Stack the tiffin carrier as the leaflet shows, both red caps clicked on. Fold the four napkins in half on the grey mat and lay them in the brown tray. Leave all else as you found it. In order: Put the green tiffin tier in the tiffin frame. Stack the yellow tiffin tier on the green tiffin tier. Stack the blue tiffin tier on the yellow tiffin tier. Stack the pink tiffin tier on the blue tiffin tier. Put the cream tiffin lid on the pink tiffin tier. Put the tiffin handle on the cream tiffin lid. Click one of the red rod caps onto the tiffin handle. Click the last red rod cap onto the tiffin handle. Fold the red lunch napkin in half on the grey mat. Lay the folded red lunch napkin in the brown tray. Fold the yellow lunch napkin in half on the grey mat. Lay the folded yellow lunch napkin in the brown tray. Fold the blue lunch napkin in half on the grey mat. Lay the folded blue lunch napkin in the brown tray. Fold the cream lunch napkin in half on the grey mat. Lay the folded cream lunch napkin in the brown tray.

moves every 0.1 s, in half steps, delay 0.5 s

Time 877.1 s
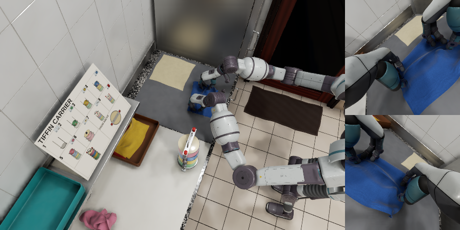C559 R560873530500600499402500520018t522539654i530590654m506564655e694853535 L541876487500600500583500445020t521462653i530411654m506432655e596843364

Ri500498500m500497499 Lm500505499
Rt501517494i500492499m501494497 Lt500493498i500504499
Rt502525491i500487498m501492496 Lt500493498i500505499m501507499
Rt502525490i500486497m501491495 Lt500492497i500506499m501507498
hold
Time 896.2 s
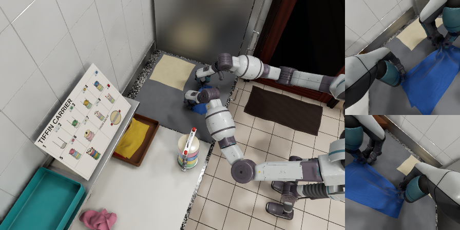C559 R550870533500600501402500521000t523547653i534563655m506559653e685850533 L532873491500600499583499444000t524444650i529427653m505441654e594839371

Rt501522492i495487494m500498498 Lt499489495i500508497m501504497
Rt500506497i497500498m500510501 Lt498502499i500501499m500493499
Rt499488499i499520501m500522502 Lt497518502i500493501m501488499
Rt500480500i499521500m500526502 Lt497523503i500490502m500481501
Rt500477501i499521500m500520501 Lt498522503m500483501
Rt500488501 Lt499511502m500487502
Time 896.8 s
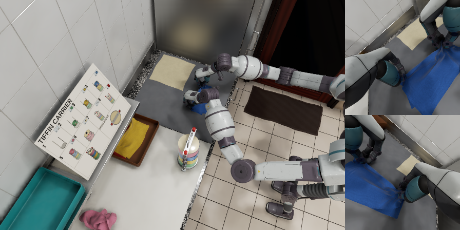C559 R550870533500600501402499521000t523547653i533563655m506559653e685850532 L532874492500600499583500445000t524444650i529427653m505441654e593838371

Lt500503501m500493501
Ri500501500
Lm500499500
hold
hold
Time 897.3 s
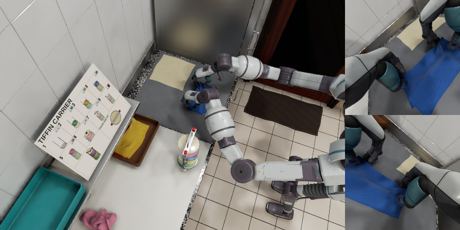C559 R550870533500600501402499521037t521529653i530586655m506587655e685850532 L532874491500600499583500445026t521466653i529417655m506421654e593838371

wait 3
R497500501
R495500502 L499498502
R492500504498502499500 L497496501
R488500504 L497494501503500499500
R485500505 L496492501
R483502507 L497492501
R480502508 L497490501
R480502510 L499490502
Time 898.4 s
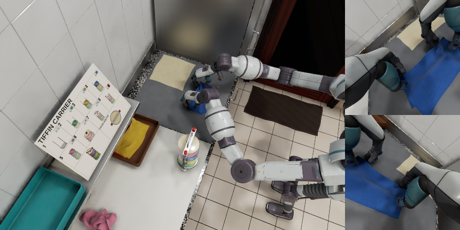C559 R549870534500600501402499521041t521527653i530588655m506588655e684850532 L532874492500600499583500445030t522467654i529417655m506416655e593838371

R480500510500502500500 L500488500
R480500508 L500488500
R481500506 L500488500
R480502508 L500488500500502500500
R482498508500502500500 L500490500
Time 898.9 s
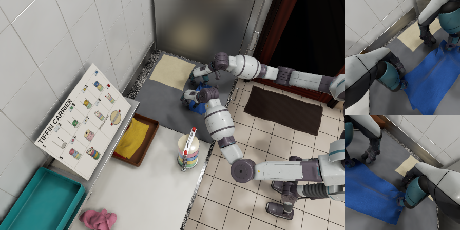C559 R545871535500600500402500522041t521527653i530588655m506588655e681848531 L531872492500600500583500445030t522467654i529417655m506416655e593838371

R485494507 L498492499
R490492505 L499494502
R495492502 L500494500
R497494501
hold
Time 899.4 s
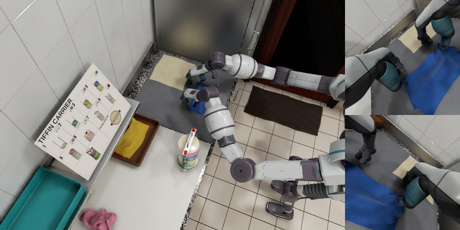C559 R540871537500600499403500523041t521527653i530588655m506588655e676846529 L531869492500600500583500444030t522467654i529417655m506416655e592837371

hold
hold
R503492499 L500498500
R503482499e503490510 L500496500500502500500
R505470498 L503492499
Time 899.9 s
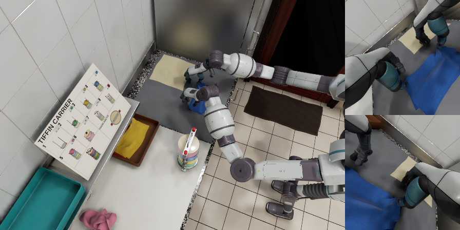C559 R538869538500600499403500524041t521527653i530588655m506588655e673844529 L531867492500600500583500444030t522467654i529417655m506416655e592836371

R512462496502498501500 L503490499
R525464490500498500500 L503490499500502500500
R538470488499498497500 L501488498
R543480488498498495500 L503488497
R540486489 L503488499500502500500
R531492490499498497500 L501492498
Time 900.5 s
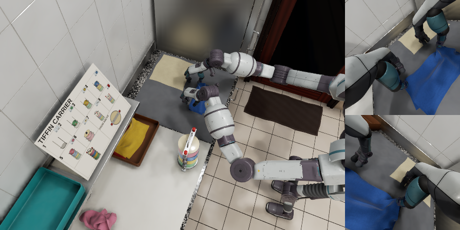C559 R538866538500600500403500524041t521527653i530588655m506588655e674843530 L531866492500600500582500443030t522467654i529417655m506416655e592836371

R522496491499498497500
L500498500
R504500499
hold
hold
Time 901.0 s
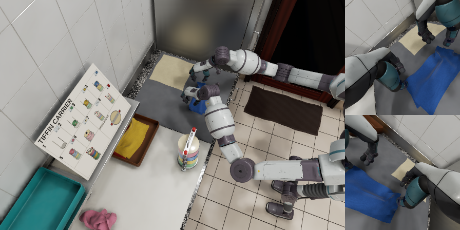C559 R547859535502600500403502522041t521527653i530588655m506588655e679843534 L531863491500600500582500442030t522467654i529417655m506416655e591835371

hold
R500502500499500502500
R503508499501500504500
R505514498504500508500
R507520498505502510500
R508522496504502512500
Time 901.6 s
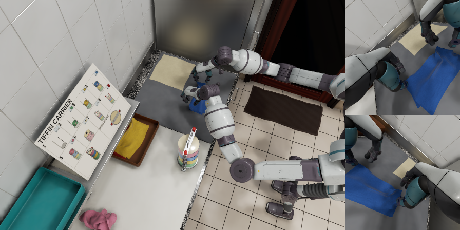C559 R550859534503600499402503521041t521527653i530588655m506588655e681844535 L531863491500600500581500442030t522467654i529417655m506416655e591835370

R508526496506502513500
R508528494505500515500
R508528494505500515500
R510524497506502513500
R508522496506502513500
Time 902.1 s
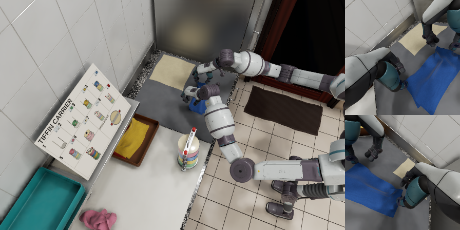C559 R551861534497600501403497522041t521527653i530588655m506588655e684847535 L531863491500600500581500442030t522467654i529417655m506416655e591835370

R505516498
R503512497502500507500
hold
hold
hold
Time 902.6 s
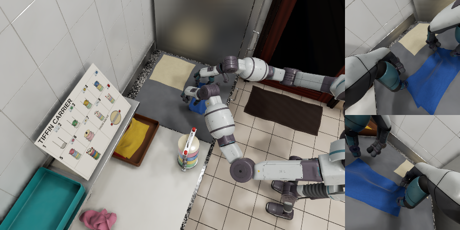C559 R552868533485599506404484523041t521527653i530588655m506588655e693854534 L531863491500600500581500442030t522467654i529417655m506416655e591835370

hold
hold
R500502500
R500504500
R499504502
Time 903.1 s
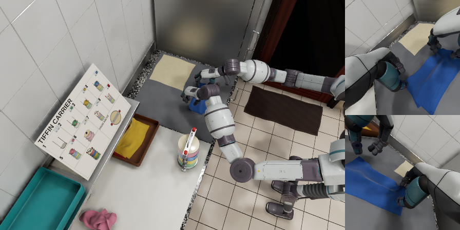C559 R553870533481598508405480523041t521527653i530588655m506588655e697857533 L531863491500600500581500442030t522467654i529417655m506416655e591835370

R499504502
R500504500
R500504500
R500504500
hold
R498504499
R498504499
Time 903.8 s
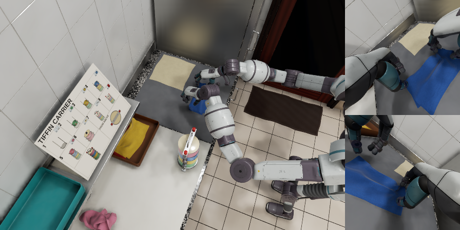C559 R553871533481598508405480523041t521527653i530588655m506588655e697857533 L531863491500600500581500442030t522467654i529417655m506416655e591835370

R498504499
R500504500
R499504502
R499506502t500501500
hold
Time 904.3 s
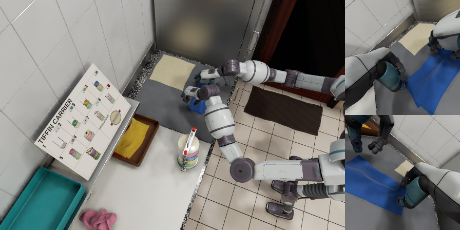C559 R553871533481598507405480523041t521527653i530588655m506588655e697857533 L531863491500600500581500442030t522467654i529417655m506416655e591835371

hold
R503504499
R507504498
R512506496
R515506495
R517506495
R517506495t500496500
R515506495t500495501
R515506495t500494501
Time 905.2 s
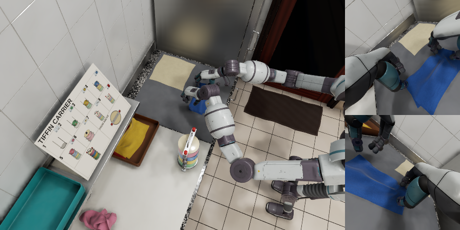C559 R553872533481598507405480523039t521529653i530588655m506588655e698858533 L531863491500600500581500442030t522467654i529417655m506416655e591835370

R515506495t500493501
R517508493t501492501
R517508493
R517508495t501491501
R515510495t501489501
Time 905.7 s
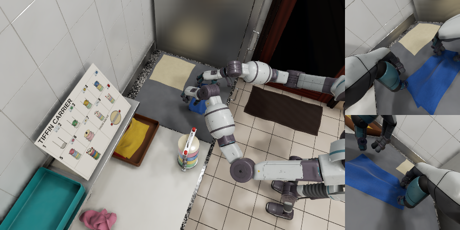C559 R557872532481598508405480523036t521532653i530588655m506588655e701859533 L531863491500600500581500442030t522467654i529417655m506416655e591835370

R515510493
R517508493t500488502 L500500500
R517510493t500487502
R517510493t500486502
R517510493
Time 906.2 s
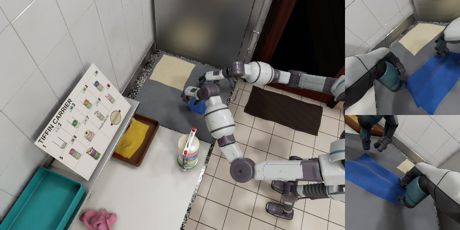C559 R560872530481598508405480523036t522532652i530588655m506588655e704859534 L531863491500600501581500442030t522467654i529417655m506416655e591835370

R515510495t500485502
R510510497t500485502
Rt500484502
hold
Rt501485501
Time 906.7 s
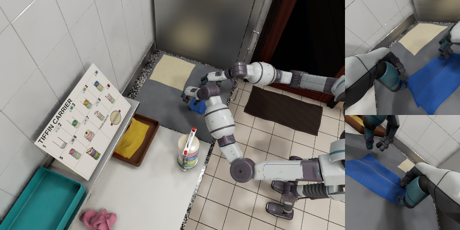C559 R564872529481598508405480523037t521531652i530588655m506588655e707860534 L532863491500600501581500442030t522467654i529417655m506416655e591835370

Rt501485501
R500500500
R502500501t501485501
R502498501501500498500
R502488501499500496500t500498500i500498500m500499500
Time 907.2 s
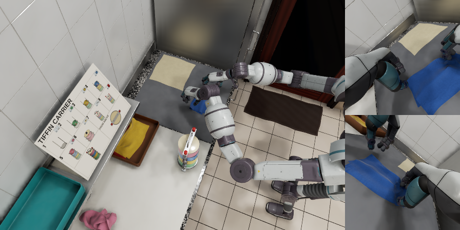C559 R565872528481598508405480523039t521529653i530588655m506588655e708860534 L531863491500600500581500442030t522467654i529417655m506416655e591835370

R497472501498500495500t500511499i500494499m500497499
R488460504496500492500t500523497i500490498m500495499
R478460507495500490500t501529494i500486496m500493497
R468466512494498487500t499501500i500505501m500503501
R463474514495498485500m500505501
R461480514495498485500t499487503
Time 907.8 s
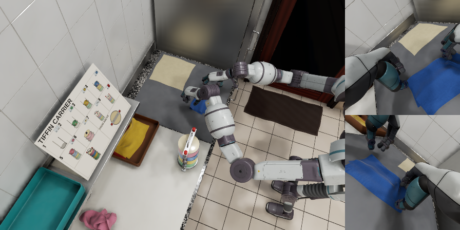C559 R565871528483598508404482523052t522516654i530588655m506588655e707860535 L532863491500600500581500442030t522467654i529417655m506416655e591835370

R464482512495498485500i500504500
R471486509495498490500
R481490506498500493500
R492496504
R497498501500500500500
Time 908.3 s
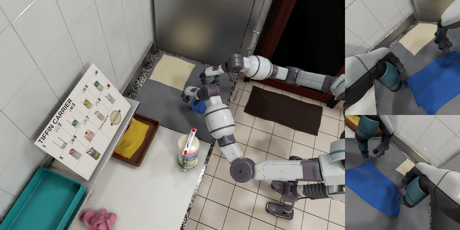C559 R560862530492600503403491522032t521533652i530584654m506587654e695853536 L531863491500600500581500442030t522467654i529417655m506416655e591835370

hold
hold
R500500500
R500502500t500505500i500497500m500496500 L500504500
R502508501t500506500i500496500m500495500 L500508500
